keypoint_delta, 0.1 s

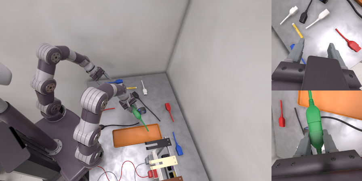R 37 914 493, 38 93 -4, -79 30 -54, 34. L -164 905 704, 61 78 -15, -57 30 -76, 66. Base. Camera 1905, 5 82 58, 100 -6 0

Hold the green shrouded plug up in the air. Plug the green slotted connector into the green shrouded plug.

R499510491494500502518493501 L500500500 B500500500
